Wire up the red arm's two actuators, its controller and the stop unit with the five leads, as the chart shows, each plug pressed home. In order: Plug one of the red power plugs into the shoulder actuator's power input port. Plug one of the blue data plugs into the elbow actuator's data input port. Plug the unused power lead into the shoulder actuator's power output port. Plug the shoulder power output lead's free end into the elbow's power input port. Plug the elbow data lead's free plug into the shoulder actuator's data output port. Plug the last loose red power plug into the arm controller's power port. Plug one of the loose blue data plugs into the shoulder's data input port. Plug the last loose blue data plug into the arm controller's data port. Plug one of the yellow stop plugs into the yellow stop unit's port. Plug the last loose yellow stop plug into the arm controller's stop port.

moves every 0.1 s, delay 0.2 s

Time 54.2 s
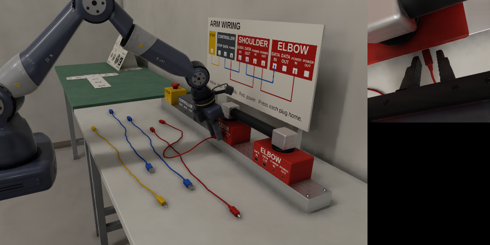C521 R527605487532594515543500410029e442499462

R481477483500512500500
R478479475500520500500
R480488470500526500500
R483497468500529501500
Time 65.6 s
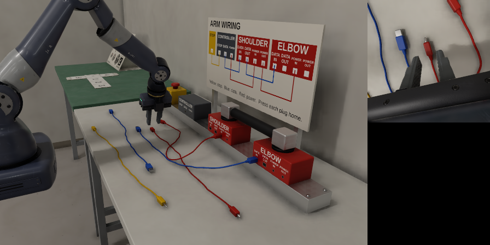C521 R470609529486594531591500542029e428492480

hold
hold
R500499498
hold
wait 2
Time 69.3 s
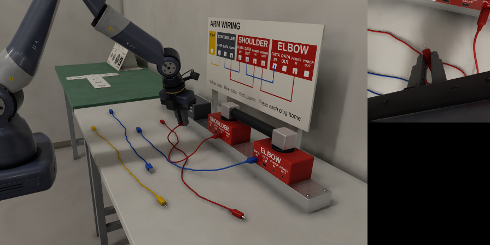C521 R504596490523594525572501431012e428486460

R536513473500522500500
R529517488500514499500
R519516498
R510510502
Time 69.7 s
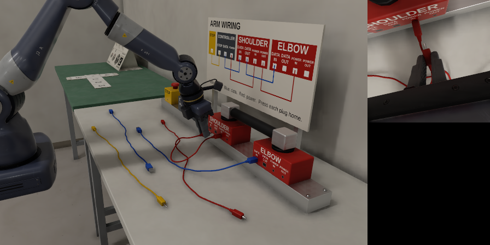C521 R520602478530594515544500410012e437493458

R503505502500500500500
hold
hold
hold
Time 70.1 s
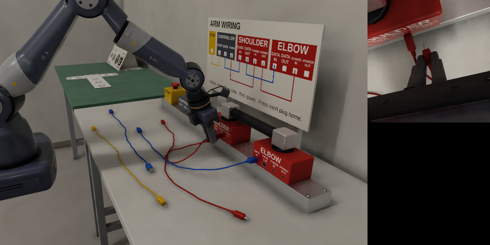C521 R523605479531594514542500409012e440496459

hold
hold
hold
R499499500
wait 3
R504499497
R509499494
R511500494
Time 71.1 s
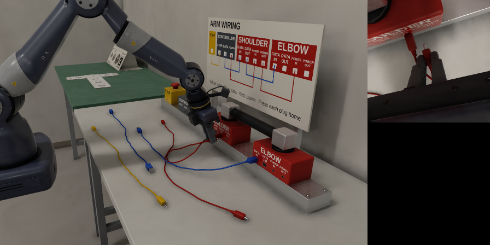C521 R524605479531594514543500410012e440496458

R510499497
R507499500
R504499501499500500500
R504499502
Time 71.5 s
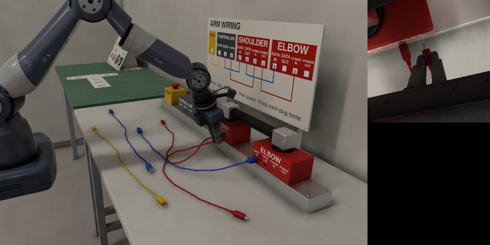C521 R528605477530594515543500410012e443499458

R504499502500500500500
R504499502
R505499502
R506499503
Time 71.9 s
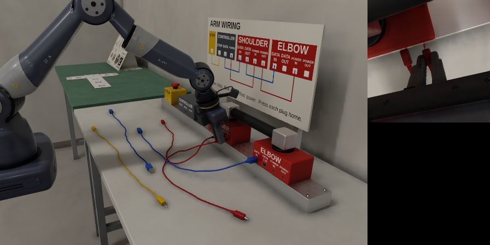C521 R530605478530594514543500410012e444500458

R506499503
R508499503
R509499504
hold
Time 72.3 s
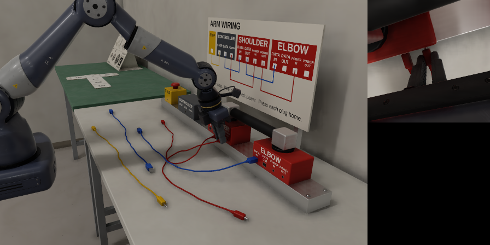C521 R531605479529595514543500410012e445502459

hold
R502499500
R498499499
R497499498
hold
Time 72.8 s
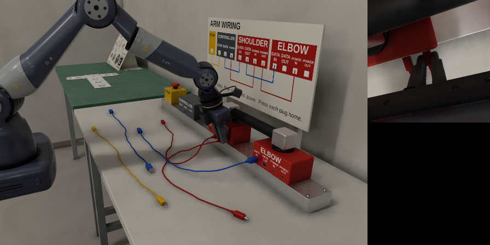C521 R531605479530594514543500410012e445502459

hold
R498499499500500500517
hold
hold
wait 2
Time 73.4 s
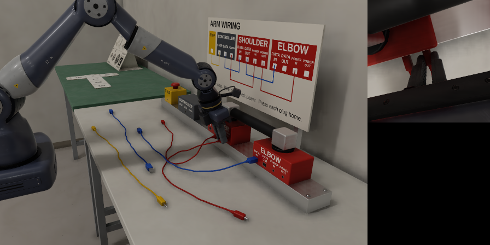C521 R531605479531594514543500410012e445501459

hold
hold
hold
R497495499
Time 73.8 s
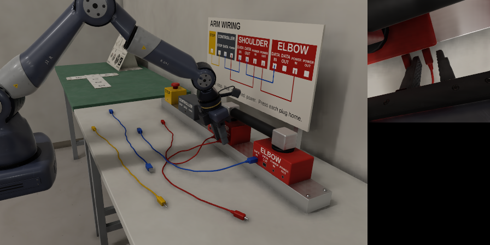C521 R531605479530594514543500410029e445501459

R493489497
R490482487500503500500
R487475472500509500500
R488478456500516500500
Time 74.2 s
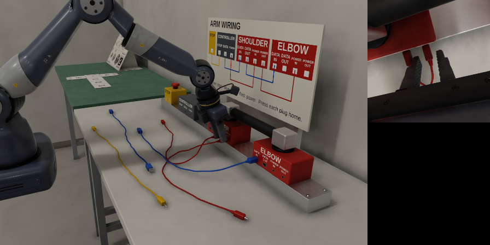C521 R529601476531594513541500409029e442498457

R494489442500522499500
R500498434500527499500
R503502433500530499500
R503504433500532498500
